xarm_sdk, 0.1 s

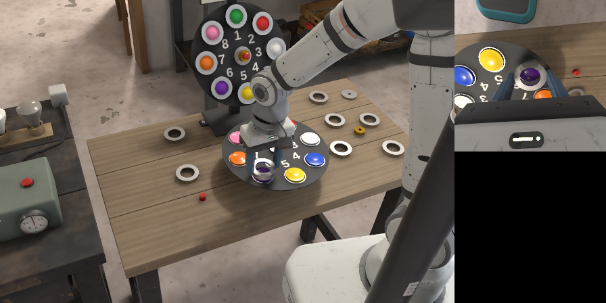R 358 212 110, 0 0 -100, -23 97 0, 58. Camera -356 446 847, 72 -15 -68, -18 -98 2
arm.set_servo_cartesian([358.0, 212.5, 109.6, -180.0, 0.2, -166.9])
arm.set_gripper_position(445)

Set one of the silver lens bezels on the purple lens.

arm.set_servo_cartesian([358.4, 212.7, 107.8, -180.0, 0.3, -167.0])
arm.set_gripper_position(409)
